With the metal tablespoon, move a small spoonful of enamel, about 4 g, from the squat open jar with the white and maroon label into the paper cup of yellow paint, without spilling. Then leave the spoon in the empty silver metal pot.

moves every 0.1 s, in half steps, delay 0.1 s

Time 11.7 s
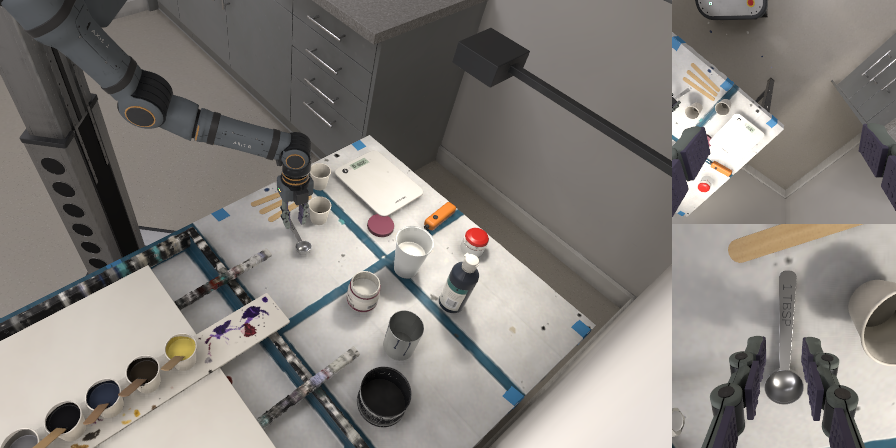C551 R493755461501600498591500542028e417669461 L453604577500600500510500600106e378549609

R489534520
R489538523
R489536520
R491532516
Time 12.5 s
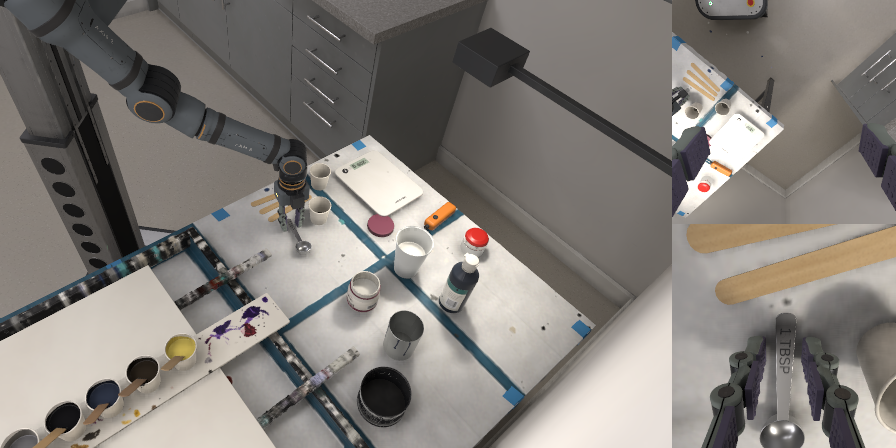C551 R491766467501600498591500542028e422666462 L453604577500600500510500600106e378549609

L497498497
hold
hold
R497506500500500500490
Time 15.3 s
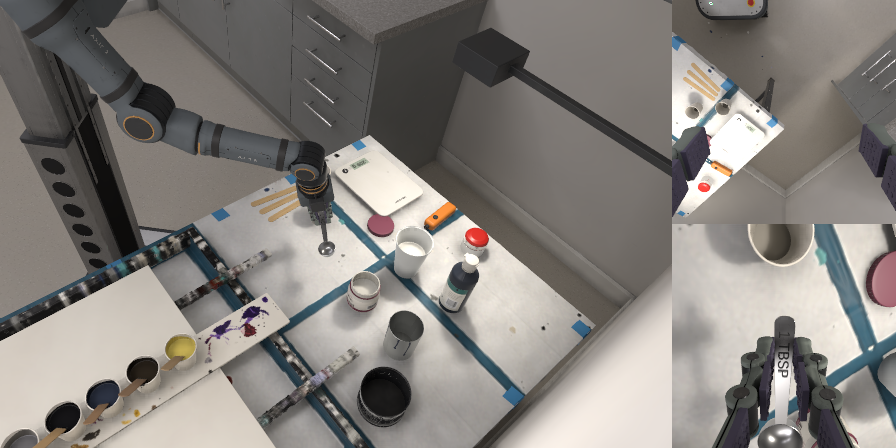C551 R512738450521596519597477511014e420667448 L453604576500600500510500600106e378549609

R568418440528534479500
R565418443528534479500
R559422449529534481500
R558422456529534481500
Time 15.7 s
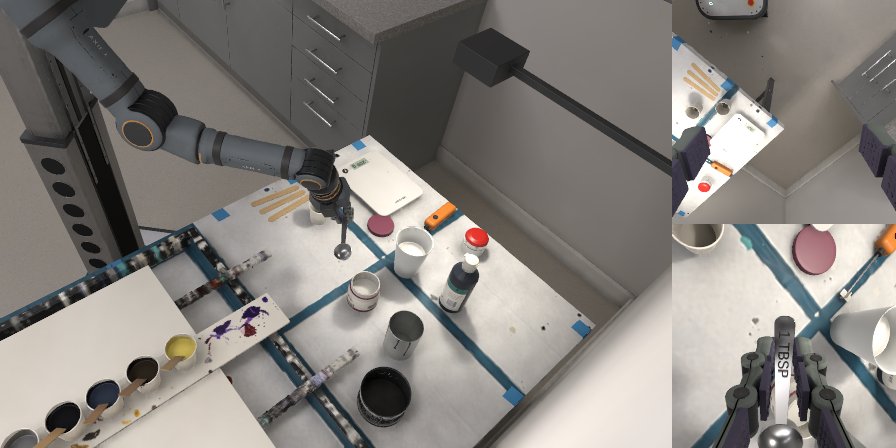C551 R523725440535589528594467488014e423664439 L453604576500600500510500600106e378549609

R553426462529534484500
R551426466528534485500
R549428469529534486500
R547430468529534486500
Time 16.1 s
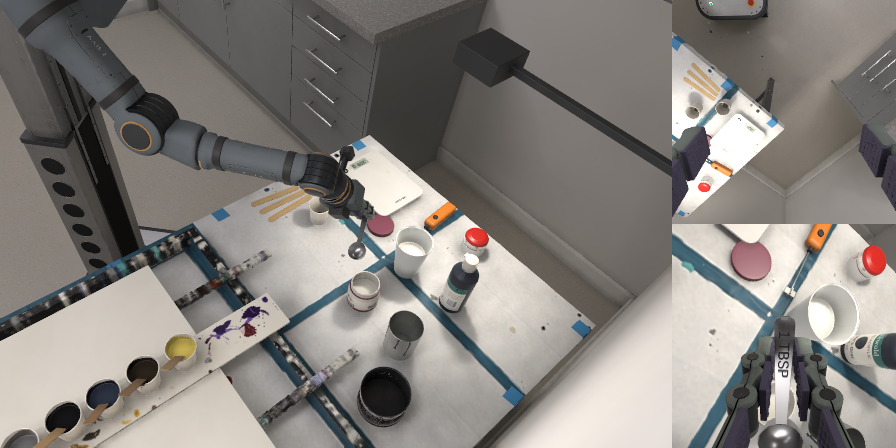C551 R533713434549580534586462465014e426660433 L453604576500600500510500600106e378549609

R543434469527532487500
R536442471524528489500
R526454478518522490500
R517468485513516493500
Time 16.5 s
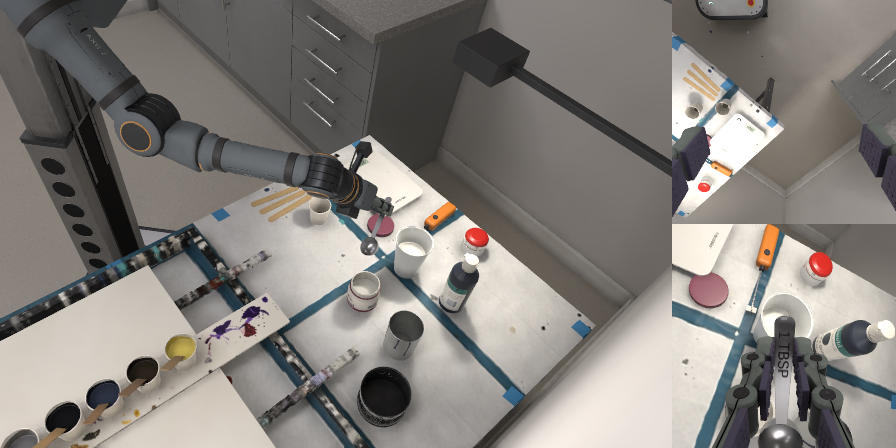C551 R541703429561571536575464444014e427658429 L453604576500600500510500600106e378549609

R508482491507510496500
hold
hold
R497498500
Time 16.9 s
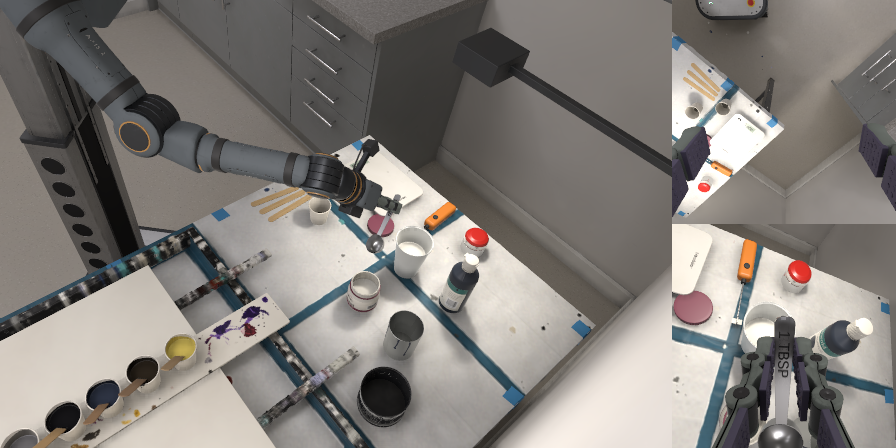C551 R543699427565567535570465437014e427657428 L453604576500600500510500600106e378549609

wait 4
R496498502
hold
R496496502
R496496502
hold
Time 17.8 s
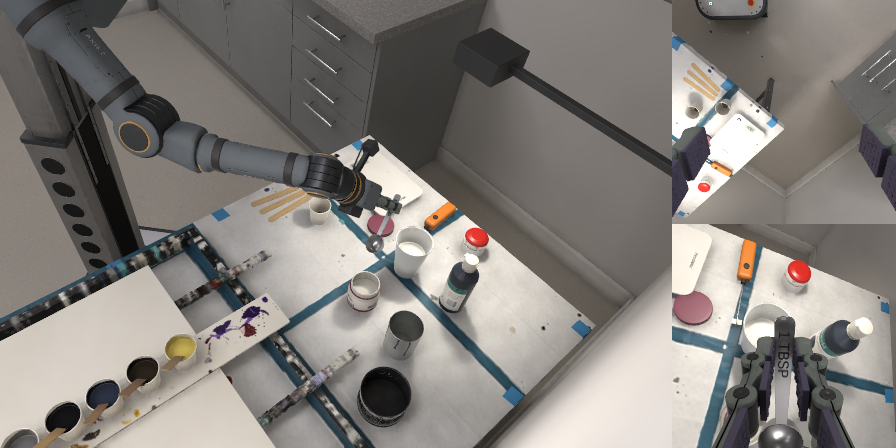C551 R543699427565567535569466437014e427657428 L453604576500600500510500600106e378549609

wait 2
R497502500 L497502500
R497512500e504510501 L497512500e504512498
R497528500e504526501 L497528500e504528498
R497544500e504542501 L497546500e504546501
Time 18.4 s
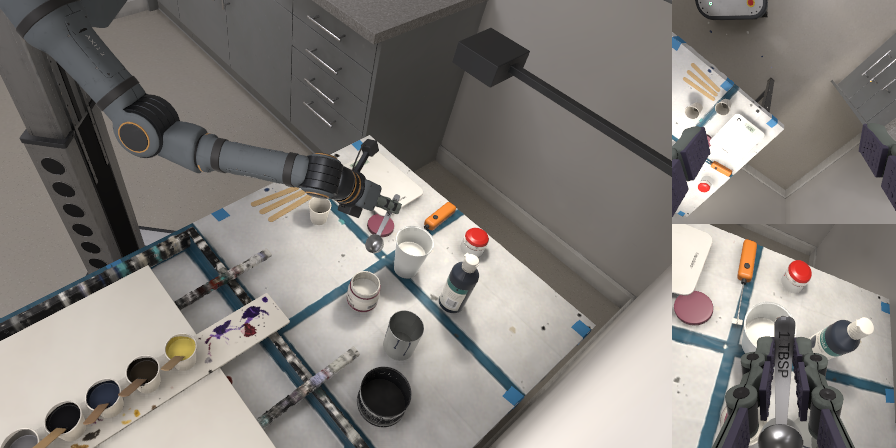C551 R543699427565567535569465437014e427658428 L453605576500600500510500600106e378549610

R497560500e504548501 L497562500e507558510
R500560500e504550501 L497562500e507558507
R499556501e504550501 L497558500e504556501
R497552500e504552501 L496554502e503554500
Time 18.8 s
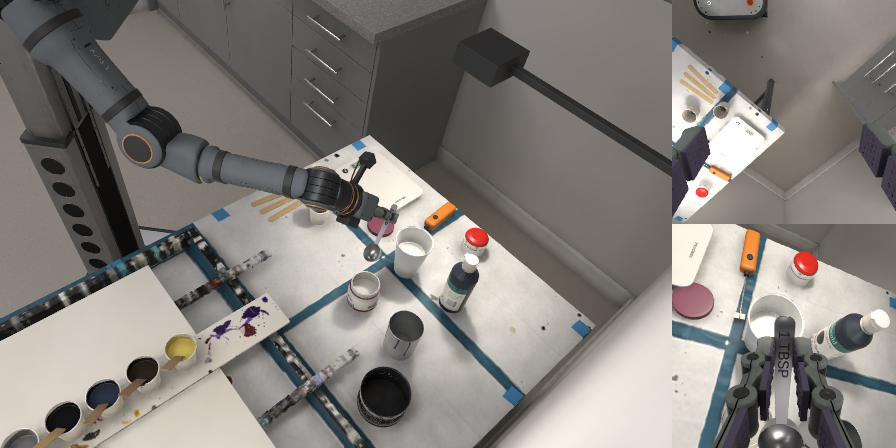C551 R543708427565567535569466437014e427665429 L453614576500600500510500600106e379558611

R496552499e503552500 L494552500e501552499
R496550499e503552500 L494550500e503550497
R497550500e503550500 L497550500e501548496
R497548500e503550500 L497550500e503548494
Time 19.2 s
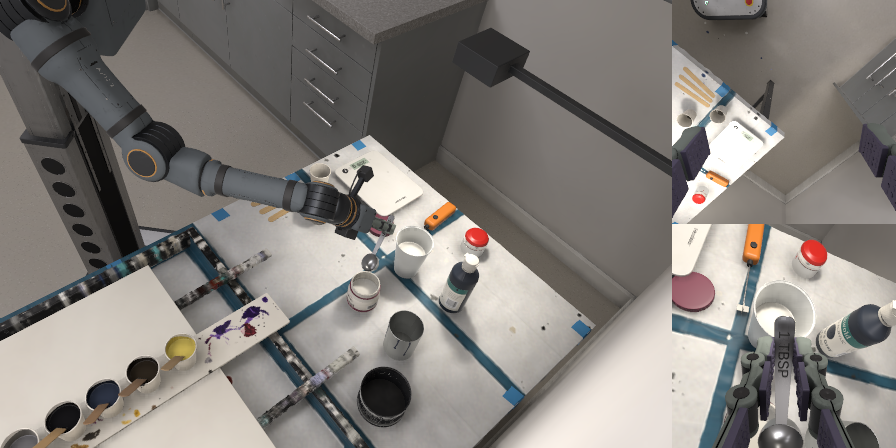C551 R543718427565567535569465437014e427676429 L453624576500600500510500600106e379569611

R497550500e504550501 L497552500e503550497
R497544500e503550500 L497546500e500546492
R497534500e503548500 L497534500e497536483
L497518500
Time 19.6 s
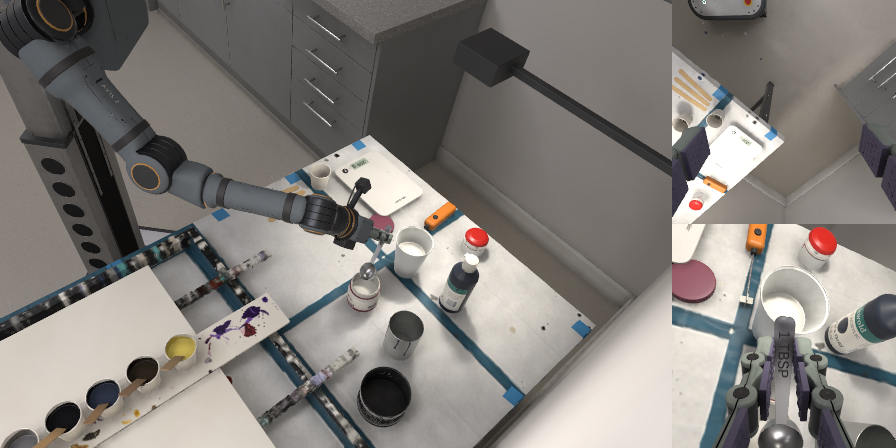C551 R543726427565567535569466437014e427683429 L453631576500600500510500600106e379575611

hold
hold
hold
hold
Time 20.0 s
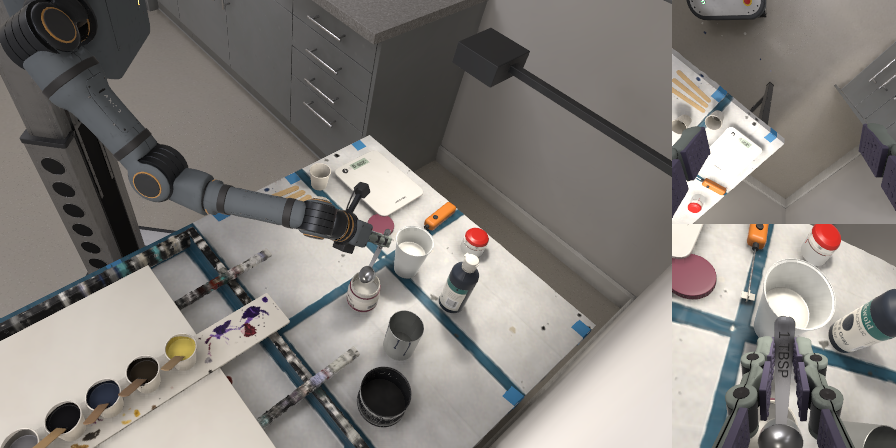C551 R543728427565567535569466437014e427687428 L453633576500600500510500600106e378578609

R499502499501500499500
R497506497503500497500
R496516496505502494500
R494524495505504491500
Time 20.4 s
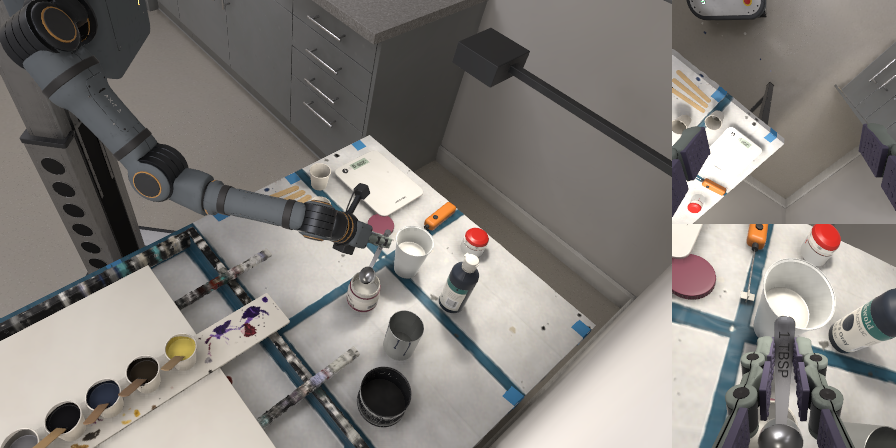C551 R543729427566566536569465437014e427687428 L453633576500600500510500600106e378578609

R491534492507506490500
R491536492507506487500
R490540493507506487500
R490538493504506487500
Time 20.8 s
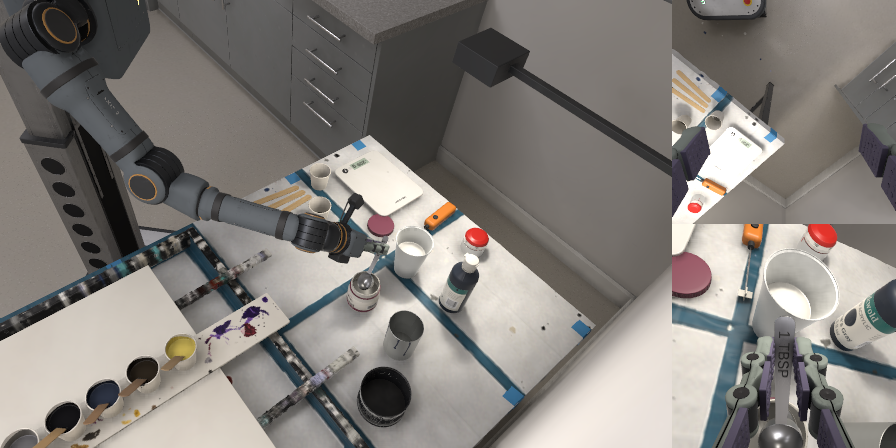C551 R542735426571560536565464433014e424689428 L453633576500600500510500600106e378578609

R490536493504506487500
R491532495504506490500
R493524496503506491500
R494514497
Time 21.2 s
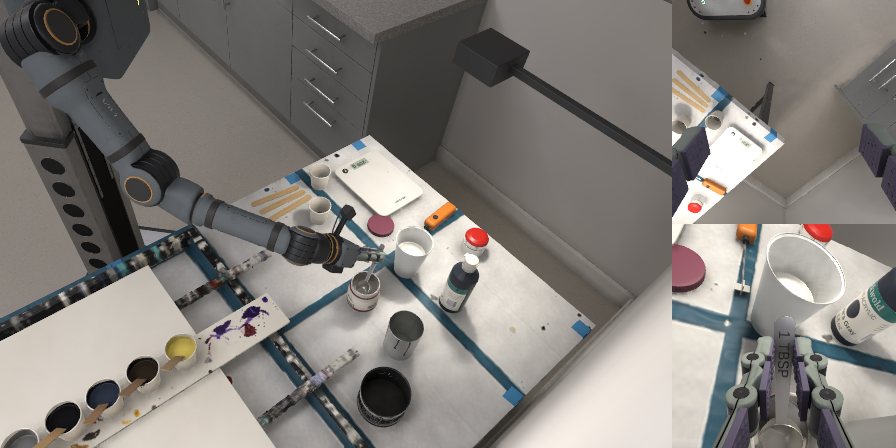C551 R541741425576555535560462430014e422690428 L453633576500600500510500600106e378578609

hold
R497500500
R499494501499500501500
R499488501
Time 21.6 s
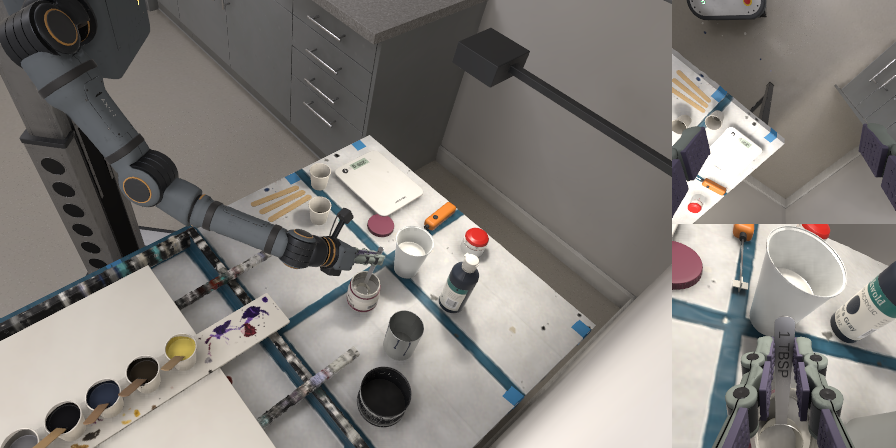C551 R541742424577554534559461429014e421691428 L453633576500600500510500600106e378578609

R500484503
R500484503497500500500
R500482503
R500480503
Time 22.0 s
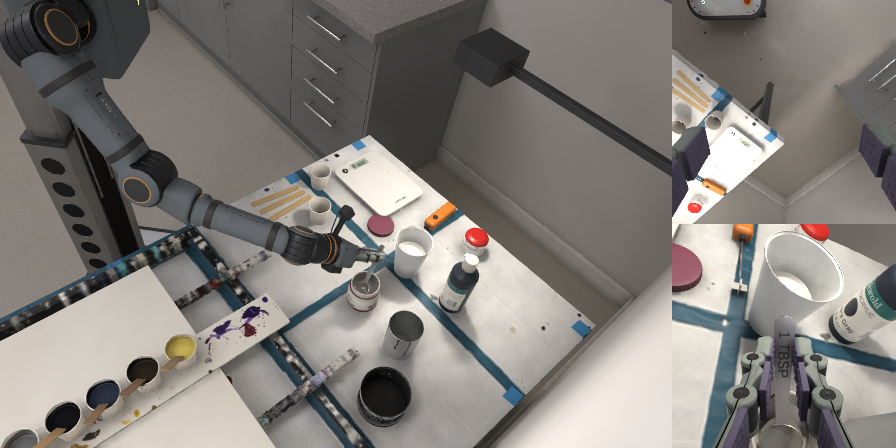C551 R541740425576555534559461430014e421691428 L453633576500600500510500600106e378578609

R501480501500500503500
R504480501499500507500
R509480503496498513500
R513480507494498521500
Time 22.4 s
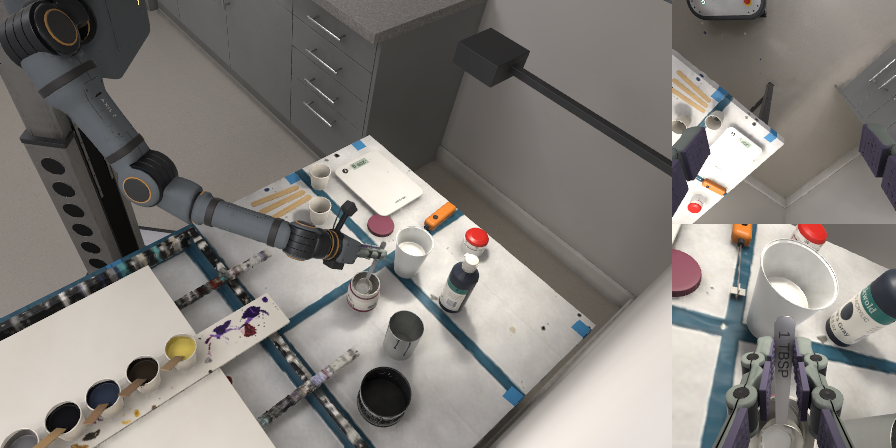C551 R542737425575558533561462430014e422690428 L453633576500600500510500600106e378578609

R517480508491498533500
R520480508488500539500
R517480505486498544500
R510482501486498544500
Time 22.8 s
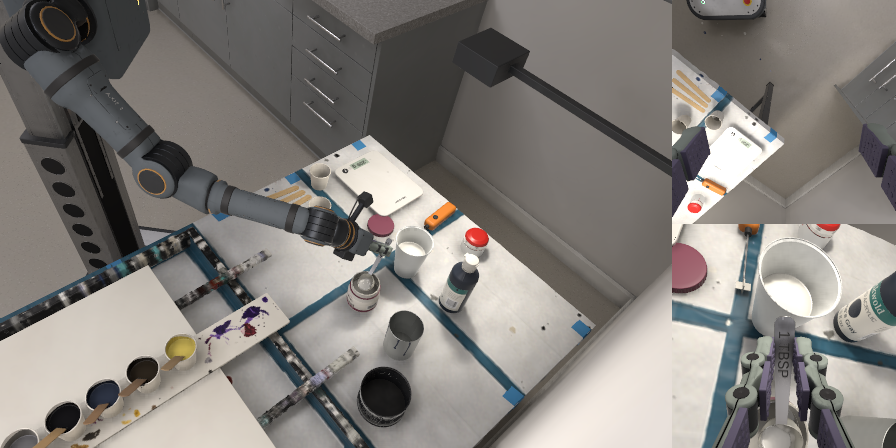C551 R545735426564570531567469433014e429686430 L453633576500600500510500600106e378578609

R488480489484492540500
R464482477483488533500
R432484458482480527500
R408488443482474522500
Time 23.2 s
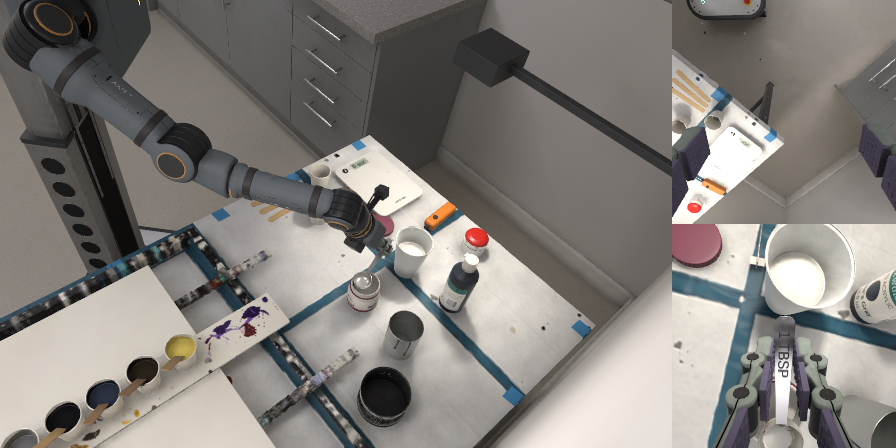C551 R543732424546585526576478438014e439675431 L453634576500600500510500600106e378578609

R391490432482470519500
R382490427482468516500
R376492424483466515500
R375492423483466515500
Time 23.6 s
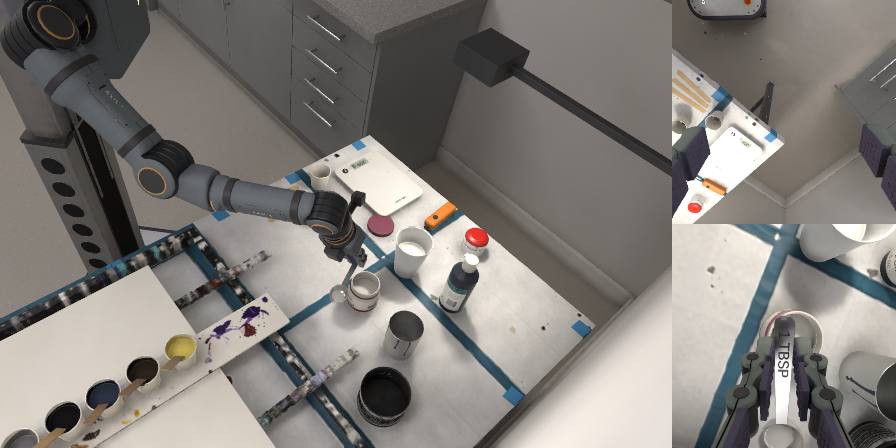C551 R527730413533592523586481453013e431681425 L453633576500600500510500600106e378578609

R373492421483466515500
R373490421483466515500
R373490421482466516500
R372490420484466517500
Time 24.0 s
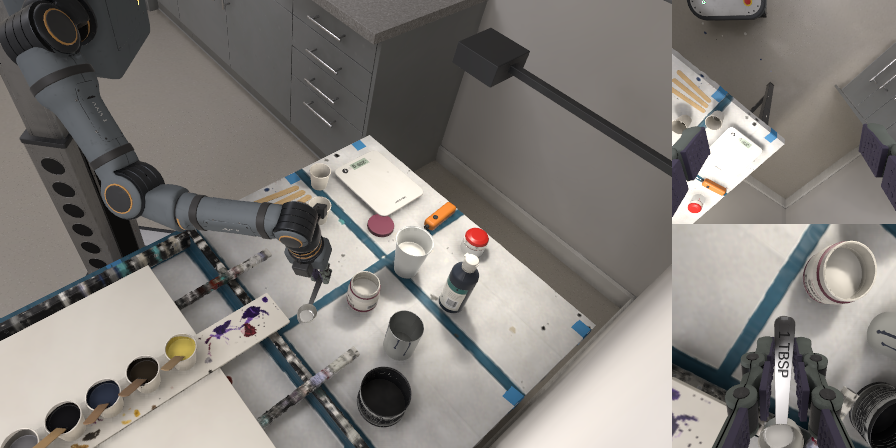C551 R507729400522596519594483471013e418686415 L453633576500600500510500600106e378578609

R371490424484466517500
R369492432484466520500
R368494444482466525500
R366494458484468529500
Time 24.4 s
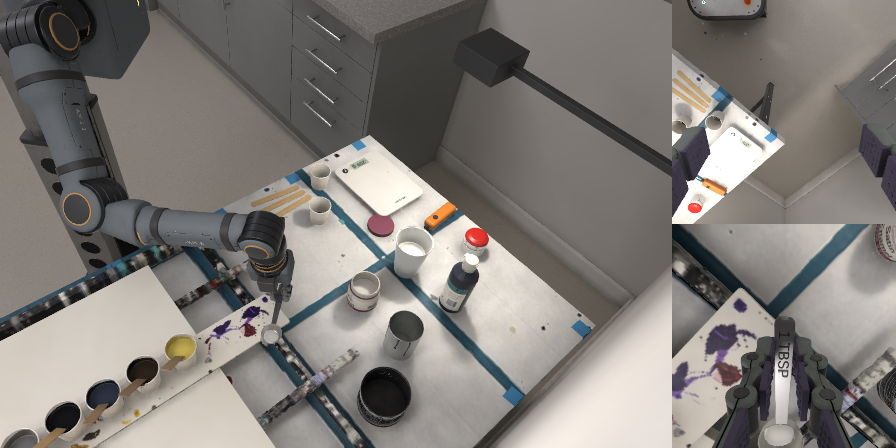C551 R486728388510599512599491490013e404684404 L453633576500600500510500600106e378578609

R363496470484468534500
R361496478485470536500
R361496481484470537500
R361496484484470537500
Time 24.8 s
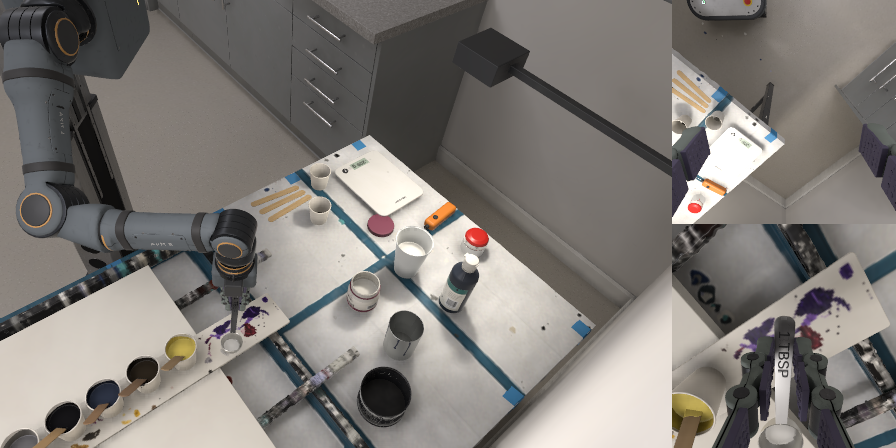C551 R462728382489599500599511509014e388677393 L453633576500600500510500600106e379578609

R369494484485472536500
R382494485487476531500
R409494488491482524500
R435496493493488519500
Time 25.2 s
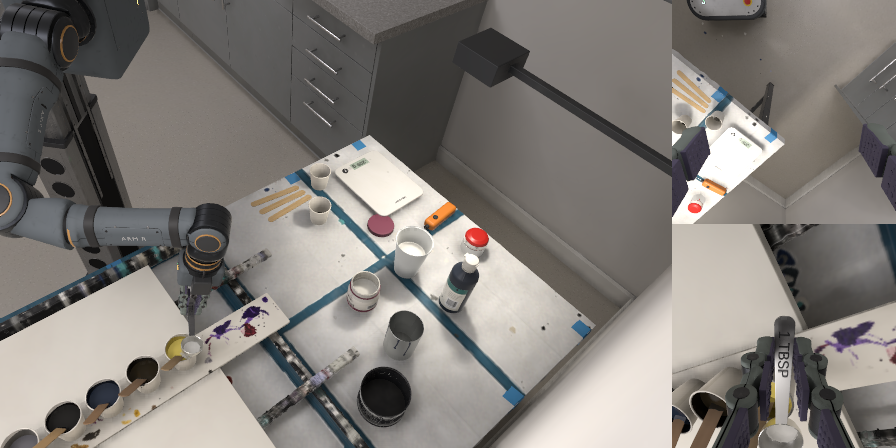C551 R445727379474596490594527520014e379669387 L453633576500600500510500600106e379578609

R462496500497492511500
hold
hold
hold
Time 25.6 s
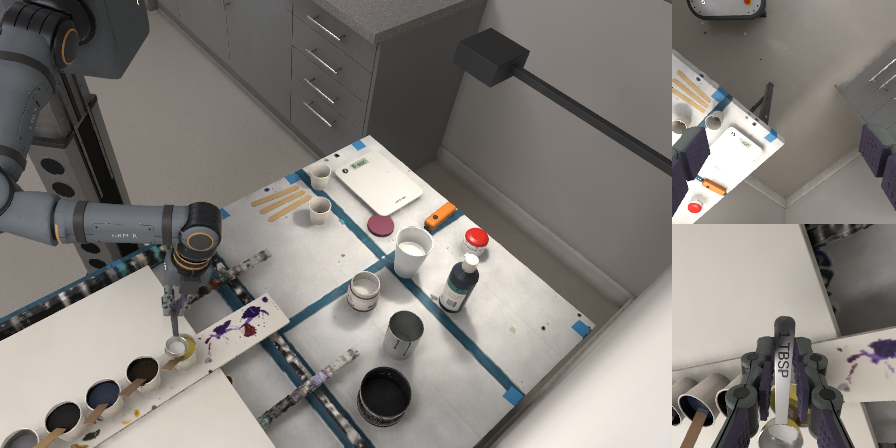C551 R439727378469594487591534523013e376661384 L453633576500600500510500600106e379578609

hold
hold
hold
hold
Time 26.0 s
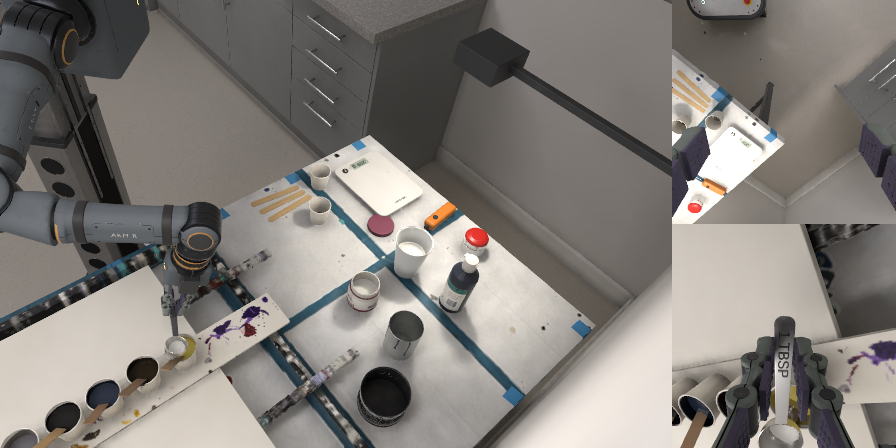C551 R439727378469594487591534523013e376661384 L453633576500600500510500600106e379578609

hold
hold
hold
hold
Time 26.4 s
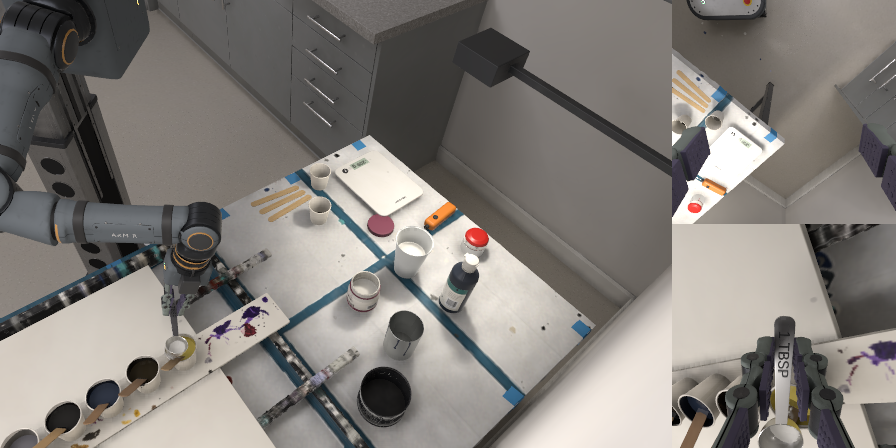C551 R439727378469594487591534523013e376661384 L453633576500600500510500600106e379578609

R494498500499496501500
R492500500497492503500
R486500498493484507500
R482502496490478513500
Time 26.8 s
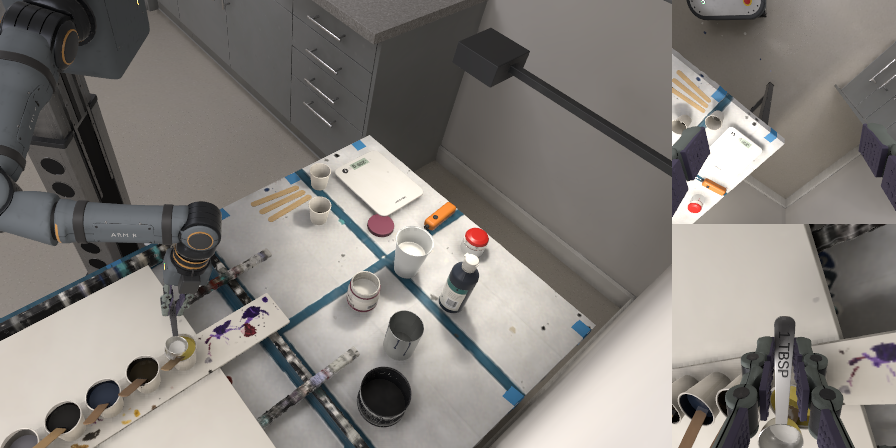C551 R438727378468593484590535526013e376662384 L453633576500600500510500600106e379578609

R476502494486470517500
R473502491485464519500
R470502488484460520500
R469500487482458522500
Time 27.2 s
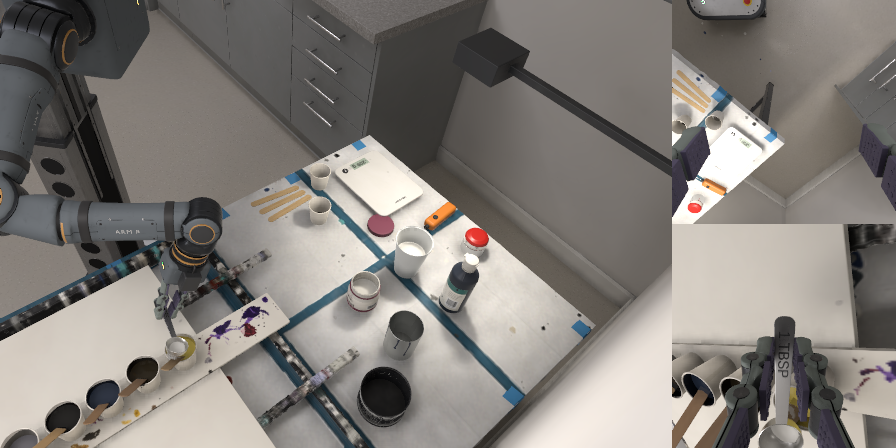C551 R435728377464589473581544538014e375667386 L453633576500600500510500600106e378578609

R470500485482458522500
R471498484482458522500
R474496481482458522500
R474496478482458522500
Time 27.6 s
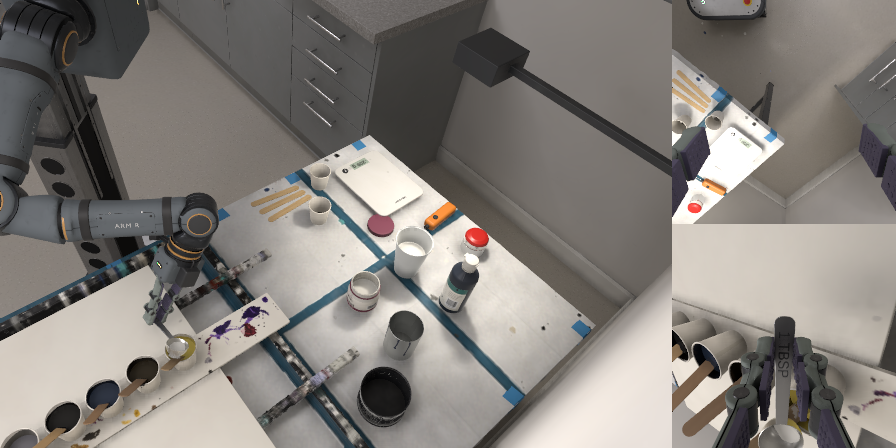C551 R430728374462581456565558550014e372671389 L453633576500600500510500600106e379578609

R477494478482458522500
R477494478482458522500
R480492478482460522500
R479492475482460522500
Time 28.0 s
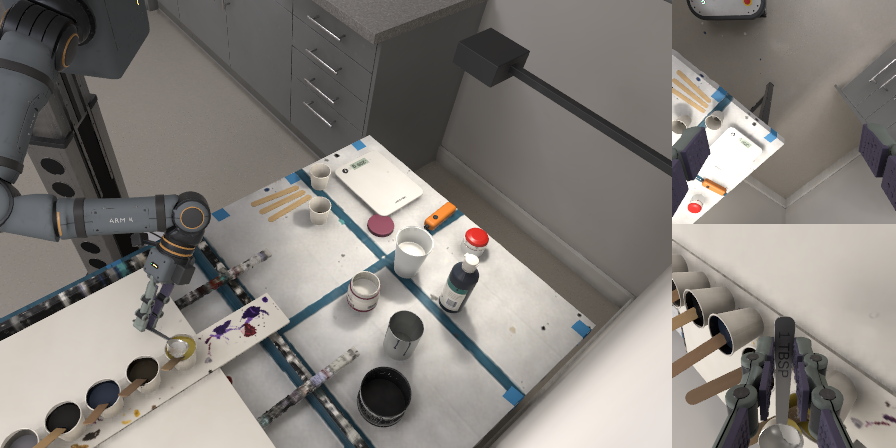C551 R427728370465572439544570557014e368672390 L453633576500600500510500600106e379578609

R482490475482458522500
R484488474482458522500
R488488475481458520500
R491488475481460520500
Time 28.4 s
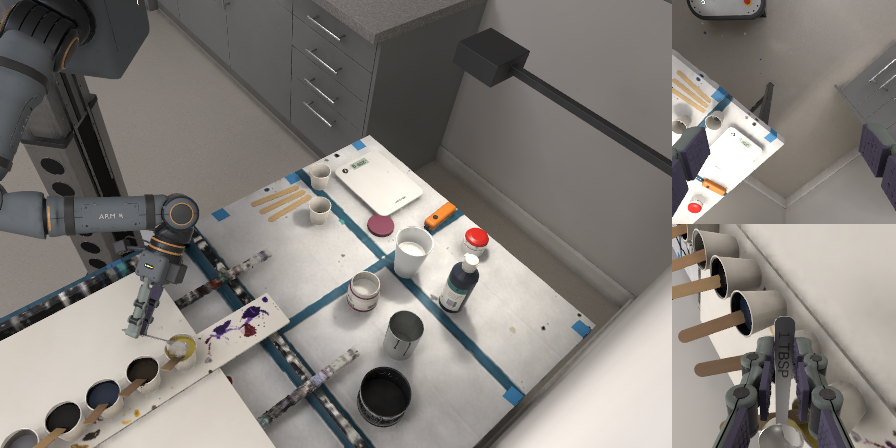C551 R424726366473561425521579557014e364670390 L453633576500600500510500600106e379578609

R494488478478464520500
R494486480475466521500
R495486485471470522500
R495484487465472522500
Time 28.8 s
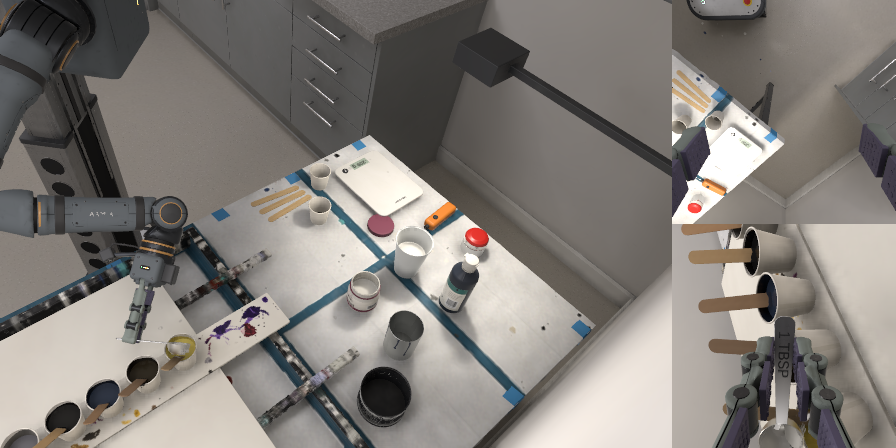C551 R423725362484548414500587549014e360668390 L453633576500600500510500600106e379577609

R497484492462474522500
R497482494461476521500
R498482496460476520500
R498484496460476520500
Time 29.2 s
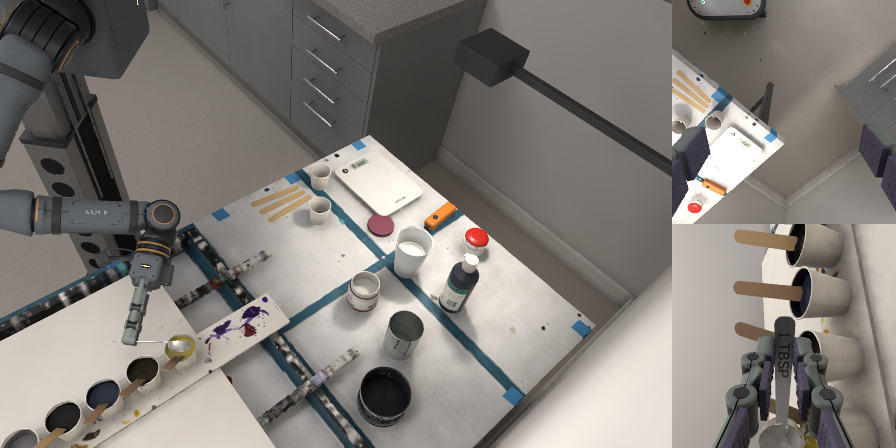C551 R424722360493526404481595527014e352680402 L453633576500600500510500600106e379577609

R501484496460474520500
R501484496461474521500
R503482497461474521500
R504482498461474521500
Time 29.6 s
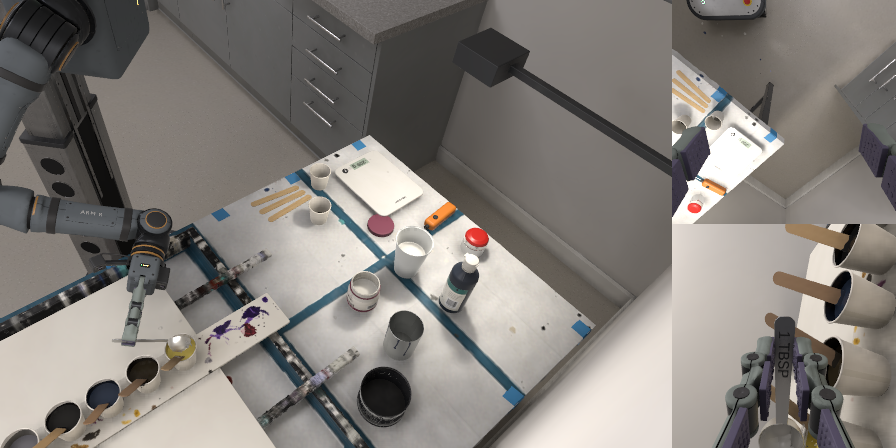C551 R424720359506504400468595502013e347684409 L453633576500600500510500600106e379577609

R506482500461474521500
R506482503461476521500
R506484503465478519500
R506486503469480518500
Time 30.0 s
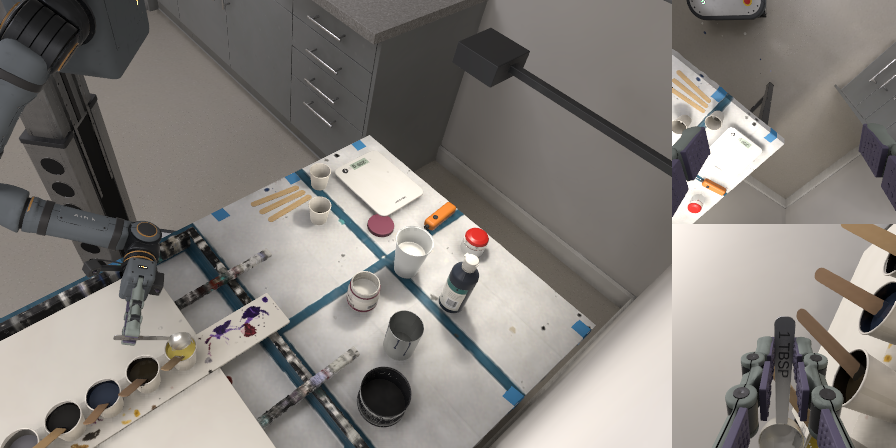C551 R425717359518486403460589480013e345684412 L453633576500600500510500600106e379577609

R503490503476484513500
R501492501483488509500
hold
hold
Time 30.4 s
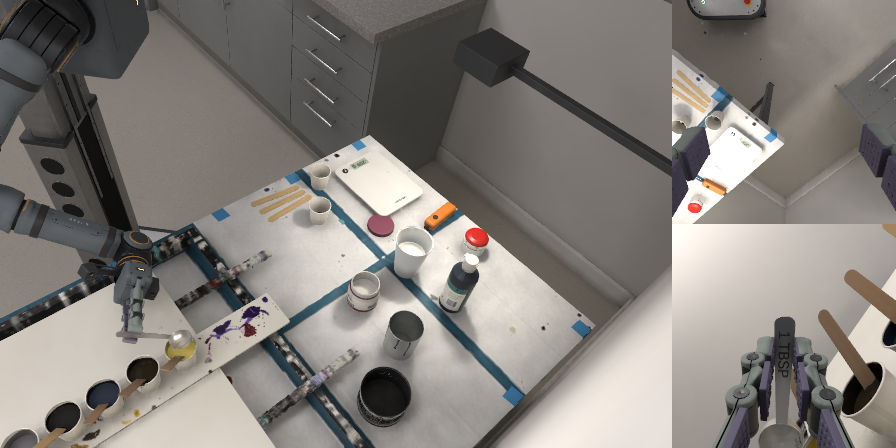C551 R426716359528475407456582464013e343684413 L453633576500600500510500600106e379577609

hold
R501498501
R510494501500498503500
R524492504497496506500
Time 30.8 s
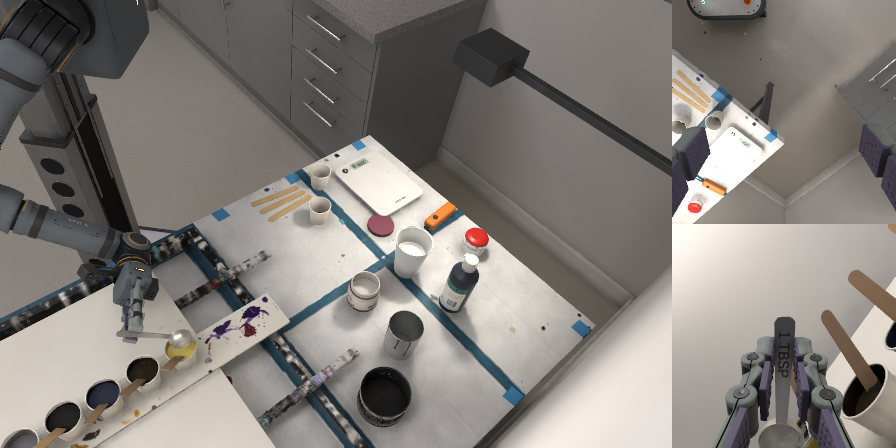C551 R426716359529474408456582463013e343683413 L453633576500600500510500600106e379577609

R548484504497494511500
R575478508496490518500
R599472511496486524500
R619468514495484528500
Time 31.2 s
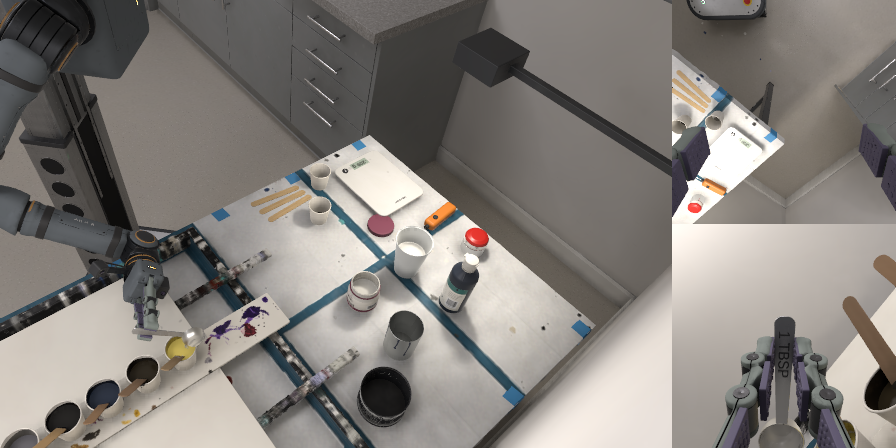C551 R435713360534475409451578461013e345685412 L453633576500600500510500600106e379577609

R629466515494482533500
R635466517494480533500
R636466519494480533500
R636466519494480533500
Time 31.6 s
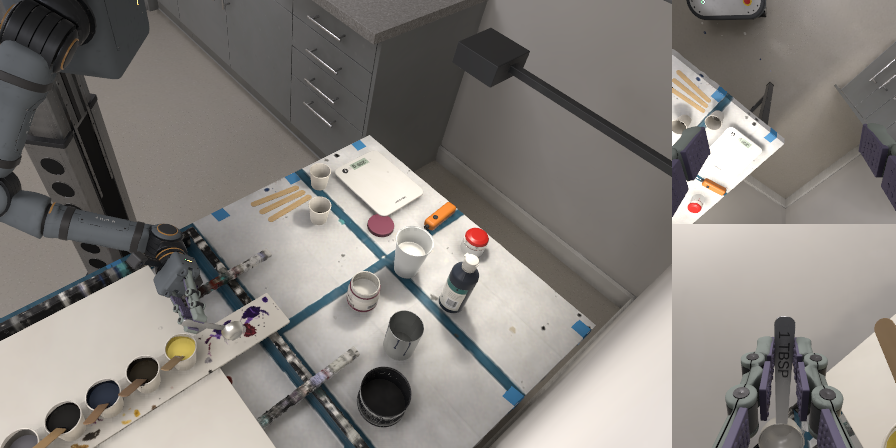C551 R456708362546479414442567453013e353689412 L453633576500600500510500600106e379577609

R639466519494480533500
R639468519494480533500
R641468520495480534500
R639470522495480534500
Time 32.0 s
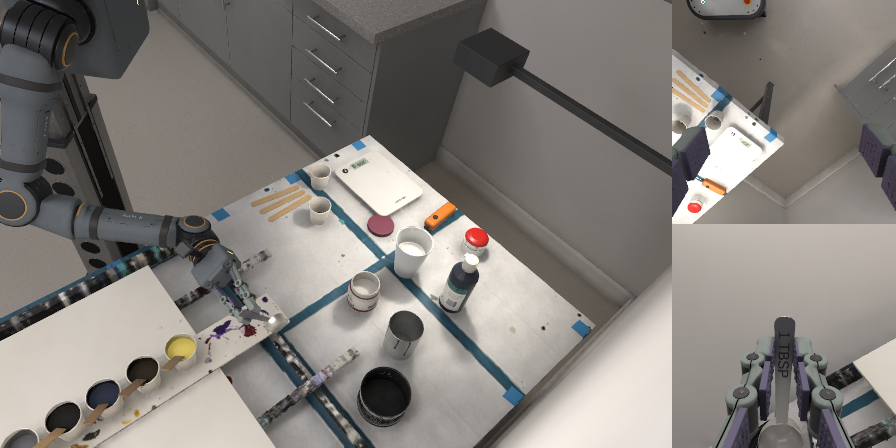C551 R479703365557486419436554445014e365695414 L453633576500600500510500600106e379577609

R641468523495478534500
R639466524494478533500
R638462526494476533500
R637460527494476533500
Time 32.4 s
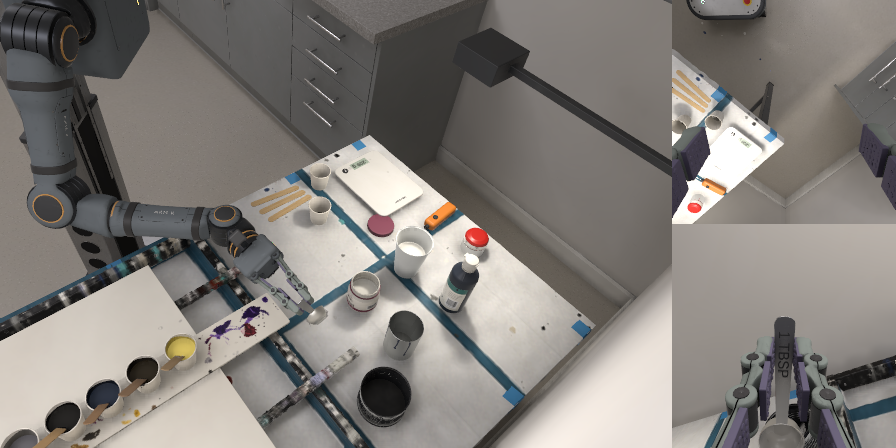C551 R502699368567495426434540437014e380699418 L453633576500600500510500600106e378578609

R634458527495474534500
R632456529495474534500
R631456530495474534500
R632458532494474533500
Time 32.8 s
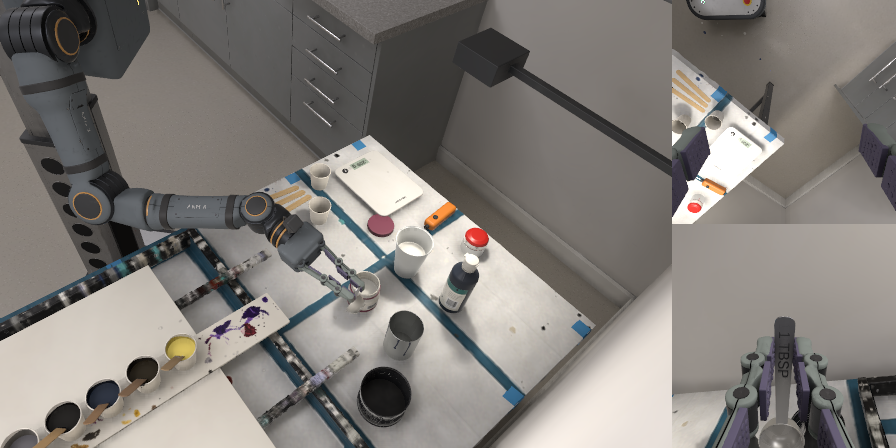C551 R524693373576506435436525427014e398698421 L453633576500600500510500600106e378578609

R634460533494472533500
R631462533494472533500
R621464532495474531500
R606468531497478527500
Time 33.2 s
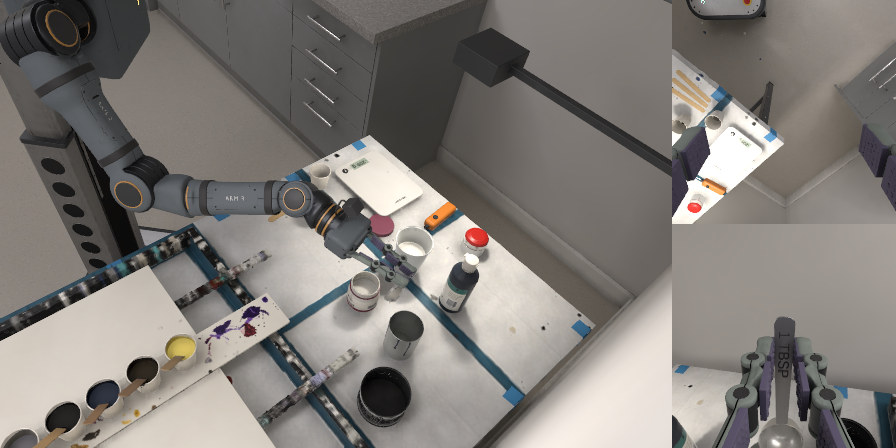C551 R546687377582518446444511418014e418691425 L453634576500600500510500600106e378578609

R580474526496484521500
R554482518498488514500
R527488512
hold
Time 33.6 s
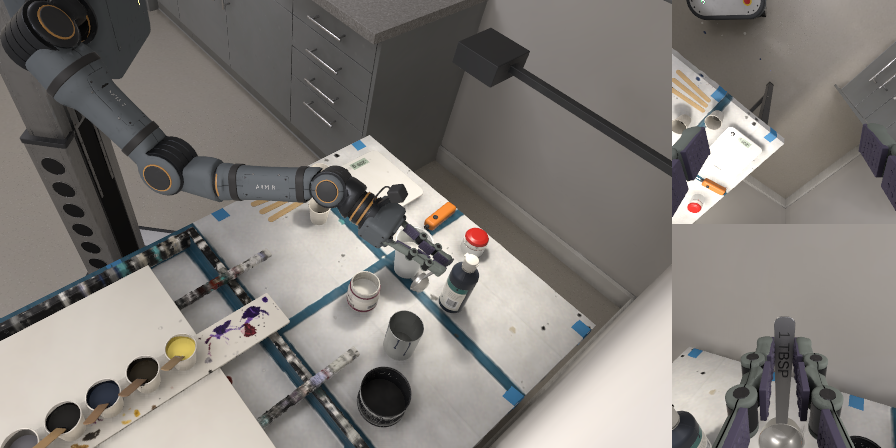C551 R559683381584527453450503413014e433681428 L453634576500600500510500600106e378578609

R501498501500498503500
hold
R497498500
hold
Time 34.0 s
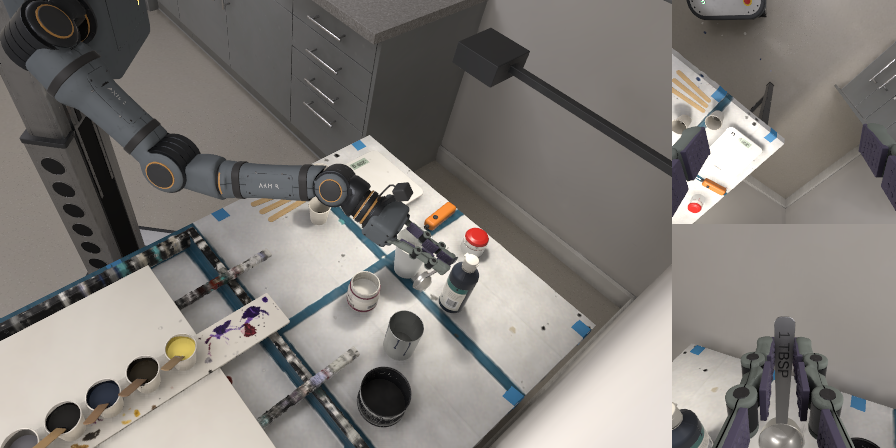C551 R560683382584528454451502413014e434679428 L453633576500600500510500600106e378578609

hold
hold
hold
hold
